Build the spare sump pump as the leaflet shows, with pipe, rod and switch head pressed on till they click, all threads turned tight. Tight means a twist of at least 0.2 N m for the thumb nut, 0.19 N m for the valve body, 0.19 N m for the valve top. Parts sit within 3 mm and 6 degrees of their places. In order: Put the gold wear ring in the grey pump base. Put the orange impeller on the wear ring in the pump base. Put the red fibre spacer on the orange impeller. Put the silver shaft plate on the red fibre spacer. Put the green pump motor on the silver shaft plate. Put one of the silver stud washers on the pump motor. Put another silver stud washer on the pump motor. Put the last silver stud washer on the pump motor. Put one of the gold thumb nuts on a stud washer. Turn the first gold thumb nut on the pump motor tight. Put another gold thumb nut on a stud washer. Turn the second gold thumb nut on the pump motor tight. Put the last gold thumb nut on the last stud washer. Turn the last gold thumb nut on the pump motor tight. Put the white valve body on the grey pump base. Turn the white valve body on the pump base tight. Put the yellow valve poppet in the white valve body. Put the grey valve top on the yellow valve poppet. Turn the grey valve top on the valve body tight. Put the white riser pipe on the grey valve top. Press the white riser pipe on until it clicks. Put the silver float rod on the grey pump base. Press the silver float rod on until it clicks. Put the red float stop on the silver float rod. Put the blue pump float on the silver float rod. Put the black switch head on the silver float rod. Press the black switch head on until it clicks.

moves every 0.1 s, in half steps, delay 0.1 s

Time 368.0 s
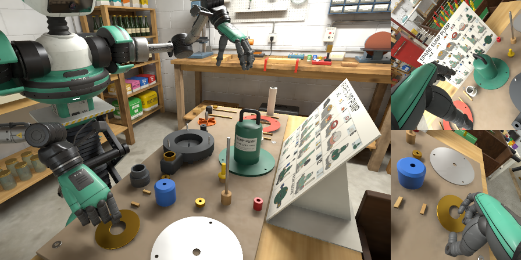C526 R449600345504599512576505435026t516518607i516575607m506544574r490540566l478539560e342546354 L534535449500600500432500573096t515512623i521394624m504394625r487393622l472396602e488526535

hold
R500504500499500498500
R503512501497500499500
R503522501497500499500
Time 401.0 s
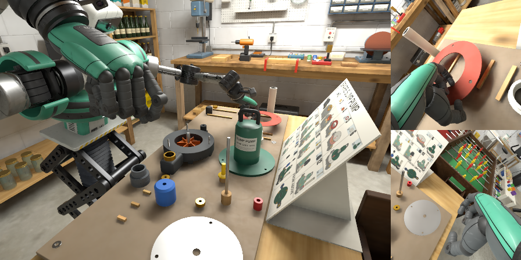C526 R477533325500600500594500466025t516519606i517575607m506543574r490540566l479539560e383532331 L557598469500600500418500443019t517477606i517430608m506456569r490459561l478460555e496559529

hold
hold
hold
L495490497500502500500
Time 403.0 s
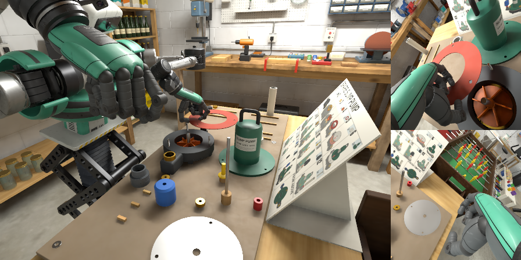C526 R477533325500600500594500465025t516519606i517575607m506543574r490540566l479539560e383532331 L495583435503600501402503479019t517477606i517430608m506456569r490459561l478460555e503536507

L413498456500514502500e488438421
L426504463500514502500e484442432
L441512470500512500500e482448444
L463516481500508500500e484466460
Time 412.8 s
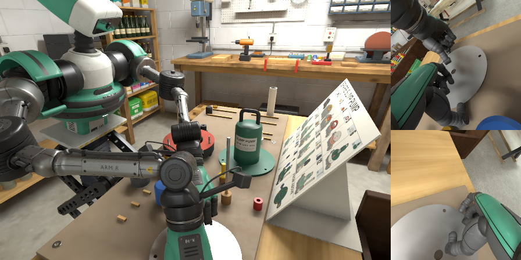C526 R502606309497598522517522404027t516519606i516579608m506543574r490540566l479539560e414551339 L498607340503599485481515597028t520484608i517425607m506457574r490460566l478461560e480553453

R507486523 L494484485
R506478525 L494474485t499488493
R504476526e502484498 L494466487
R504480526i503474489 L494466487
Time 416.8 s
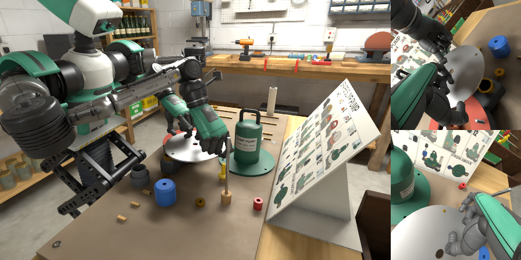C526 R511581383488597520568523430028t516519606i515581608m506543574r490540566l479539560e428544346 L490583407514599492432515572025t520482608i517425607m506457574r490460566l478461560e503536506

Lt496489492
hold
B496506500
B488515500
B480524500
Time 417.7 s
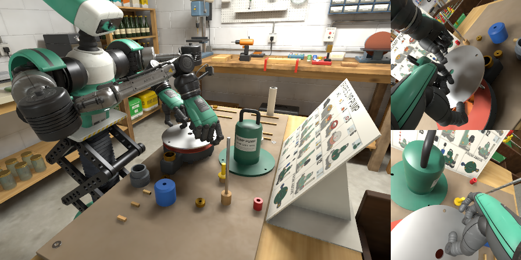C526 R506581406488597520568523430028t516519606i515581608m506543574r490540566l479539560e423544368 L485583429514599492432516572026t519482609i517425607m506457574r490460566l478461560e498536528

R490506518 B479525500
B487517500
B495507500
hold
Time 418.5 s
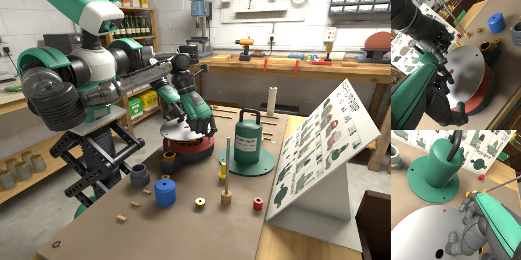C526 R504581415488597520568523430028t516519606i515581608m506543574r490540566l479539560e420544377 L483583438514599492432515572026t519482609i517425607m506457574r490460566l478461560e495536537

Lt499487492
hold
hold
hold
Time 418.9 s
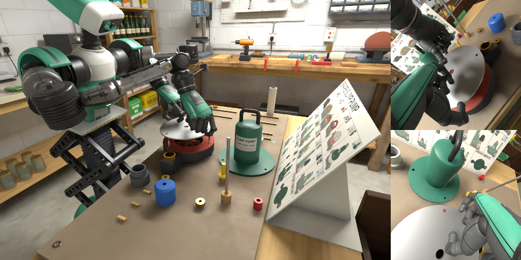C526 R504581415488597520568523430028t516519606i515581608m506543574r490540566l479539560e420544378 L483583438514599492432515572026t520482609i517425607m506457574r490460566l478461560e495536538

hold
R491508522503500504500 L517492493498500498500
R491512520503502506500i505473489 L521496493498502500500t498486492
R493514519503504506500 L523500494498504502500
R493514521503504506500 L523500494498506502500
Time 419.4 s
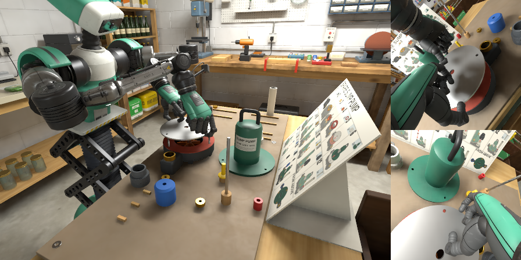C526 R504582415487597521566524429028t516519606i515581608m506543574r490540566l479539560e421545378 L483584438513599492433515573026t520482609i517425607m506457574r490460566l478461560e495537540

R493514521503504506500 L521498495498506502500
R491512522503504506500 L521498495498504500500
R491508522
hold
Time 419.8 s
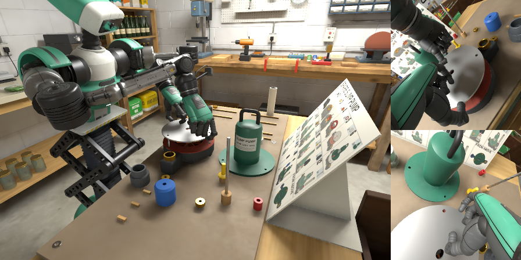C526 R504584415486596522562526426028t516519606i516581608m506543574r490540566l479539560e422545379 L485585439510599492437513576026t520482609i517425607m506457574r490460566l478461560e495538543

hold
R489506520 L510496488t498485492
R489510520500496502500 L510500488
R489512520 L512502488
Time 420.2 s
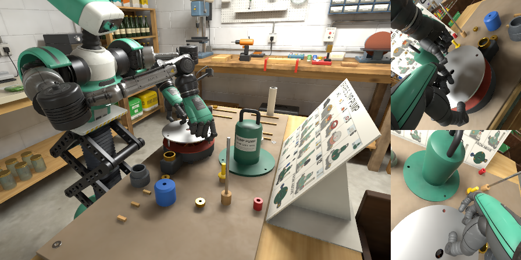C526 R504585415486596522562526426028t516519606i516581608m506543574r490540566l479539560e422546379 L485586439510599492437513576026t520482609i517425607m506457574r490460566l478461560e495538543

R489512522i504473489 L512500488
R489512522 L513500490
R489512522 L513500490
R491512522 L513500490
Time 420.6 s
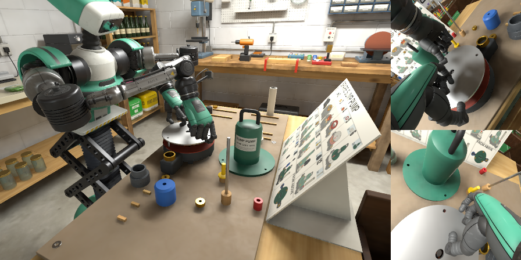C526 R504587415486597522562526426028t516519606i515581608m506543574r490540566l479539560e422546379 L485588439510599492437513576026t520482609i517425607m506457574r490460566l478461560e495539542

R491510522 L512498488
Lt498484491
L513494490
R489504522
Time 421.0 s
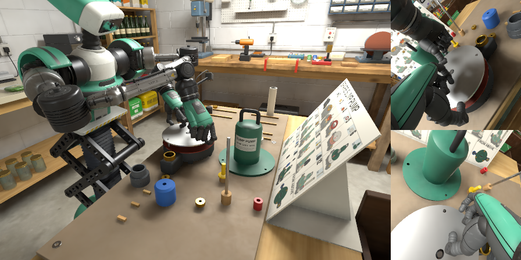C526 R504588415485597522562526426028t516519606i515581608m506543574r490540566l479539560e422547379 L485589439510599491437513576026t520482609i517425607m506457574r490460566l478461560e495540542

hold
L515492490
R489510522 L515498490
R489516522 L513504490
R489522522 L513508490
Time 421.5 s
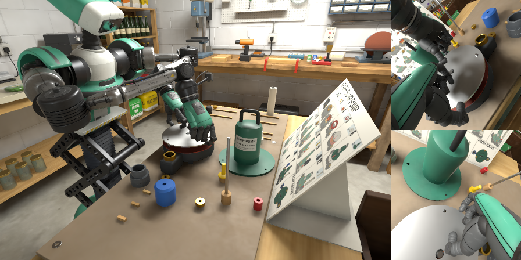C526 R504589415485597522562526426028t516519606i515581608m506543574r490540566l479539560e422547379 L485590439510599492437513576026t519482609i517425607m506457574r490460566l478461560e495541542

R491522522 L514510488
R491522522 L514510488
R489520522 L513506490
R490512518 L511500492498498498500
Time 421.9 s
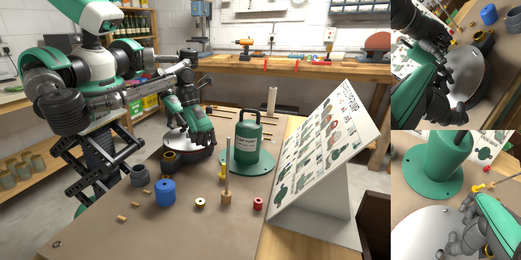C526 R504593414485597522562526426028t516519606i515581608m506543574r490540566l479539560e422549379 L485594439510599492437513576026t519482608i517425607m506457574r490460566l478461560e495543542

R496506513 L507496495t498484491
R499502508 L504496497
R501500506500500500500 L502496498500500500500
R502500502 L502496500t499487493e500490500
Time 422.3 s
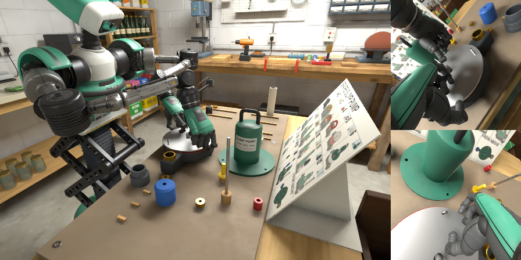C526 R505593413485597522562526426024t516519606i517572605m506543574r490540566l479539560e422549379 L484595440510599491437513576022t518478606i517425607m506457574r490460566l478461560e495543543

R502500502i503482492 L500496502t499488494
R502498502i502485494 L496496503t499490495
R502498502i501489497 L496498503
Ri500493499 Lt499495498i500501501
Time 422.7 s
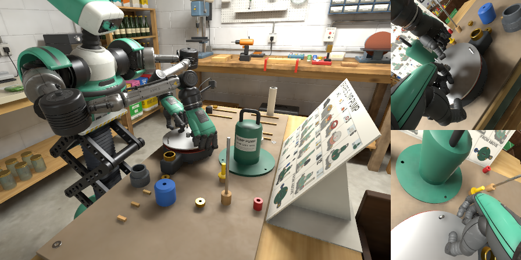C526 R507594411485596522562526426019t516519606i519562602m506543574r490540566l479539560e422549380 L483595440510599491437514576013t517469602i517425607m506457574r490460566l478461560e495542543

Ri499497500 Lt499508503
Ri499500501 L496498503t499511505
Ri498502501 Lt500510504
Ri498503502
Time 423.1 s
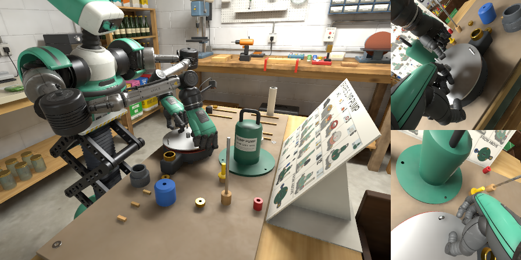C526 R507594411485596522562526426020t516519606i518564605m506543574r490540566l479539560e422549380 L483595440510599491437513576022t516478606i517426608m506457574r490460566l478461560e495542543

Ri497504502
Ri498507502 Lt500501500
Ri499507501 L498498502
Ri499506501
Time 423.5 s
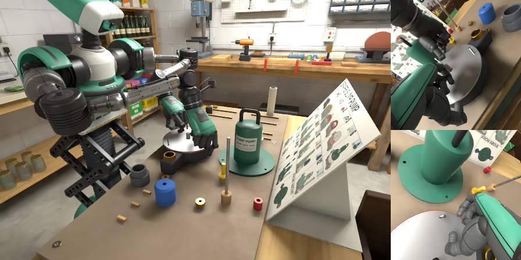C526 R507594412485596522562526426023t516519606i517571607m506543574r490540566l479539560e422549380 L483595441510599491437513576024t517481606i517426608m506457574r490460566l478461560e495542543

hold
hold
hold
R500484500 L500486500
R500468500 L500470500
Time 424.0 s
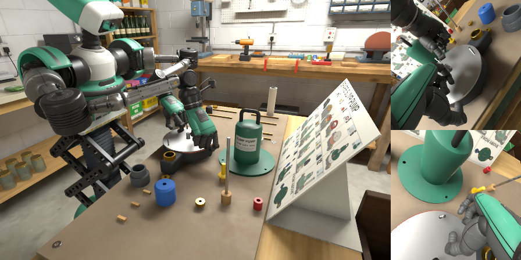C526 R507593412485596522562526426025t517519606i516574608m506543574r490540566l479539560e422549380 L483594441510599491437513576024t517481606i517426608m506457574r490460566l478461560e495542543

R498454498 L500456500
R493446493498496498500 L509446503
R480434475495490497500e477468479 L534440509
R467430456493484495500e459466468 L561442517
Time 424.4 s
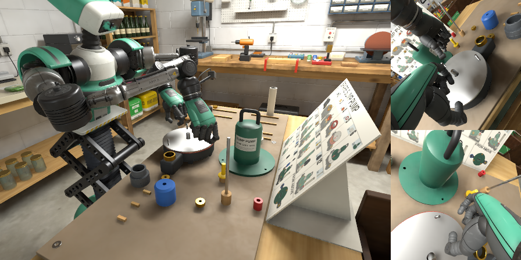C526 R506583410486597520564525427025t517519606i516574608m506543574r490540566l479539560e420544378 L484584441510599491437513576024t517481606i517426608m506457574r490460566l478461560e495537546

R457428442493482495500 L580452524
R452430434493482495500 L593462529
R451432430493482495500 L595468528e489486546
R451434428493482495500 L587474526
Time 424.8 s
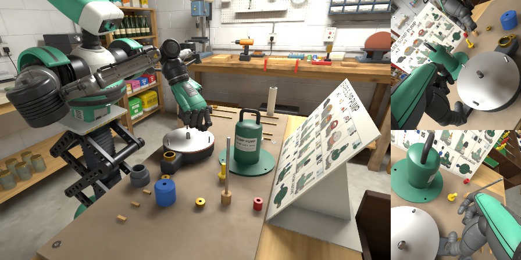C526 R496567397488598513574518435025t516519606i516574608m506543574r490540566l479539560e407539369 L502575447510599491437513576024t517481606i517426608m506457574r490460566l478461560e492534556

R449438429495482495500 L565482519
R447438429495482493500 L540488512
R447438429495482493500e431486482 L519494505
R447438427495482493500e435484487
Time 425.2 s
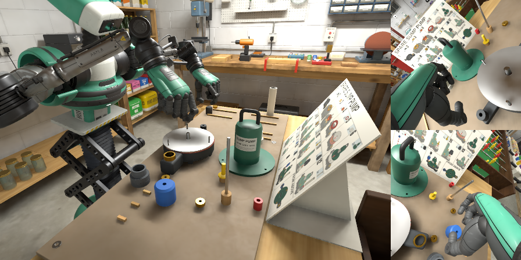C526 R486554381492599507583511445025t516519606i516574608m506543574r490540566l479539560e392536364 L515571451510599491437513576024t517481606i517426608m506457574r490460566l478461560e491534559

R449438427495482493500e438486491
R449438429495482493500
R449442431495484493500
R454446436495484493500
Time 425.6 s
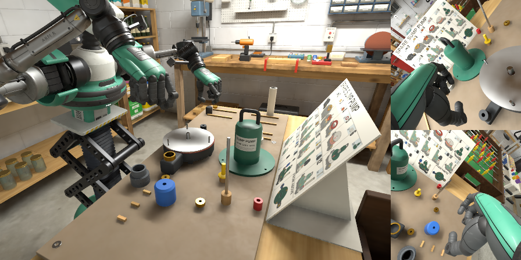C526 R475541365497600502590504457025t516519606i516574608m506543574r490540566l479539560e380534363 L515571451510599491437513576024t517481606i517426608m506457574r490460566l478461560e491534559

R467462452495486495500
R480478473497490496500
R490490489
R497496496
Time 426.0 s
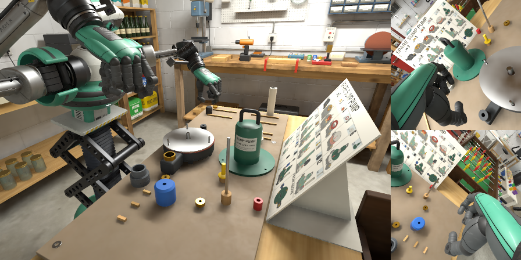C526 R469533355501600500594499465025t516519606i516574608m506543574r490540566l479539560e376533362 L515571451510599491437513576024t517481606i517426608m506457574r490460566l478461560e491534559

hold
hold
hold
B503493500
B507481500
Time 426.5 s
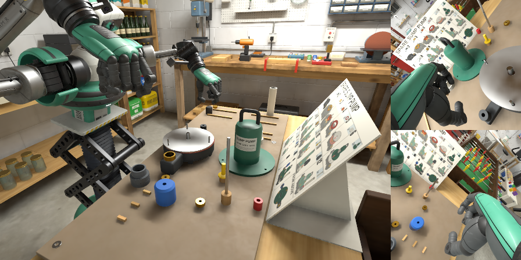C526 R469533355501600500594499465025t516519606i516574608m506543574r490540566l479539560e376533361 L515571451510599491437513576024t517481606i517426608m506457574r490460566l478461560e491534558

B513468500
B517458500
B520450500
B522445500
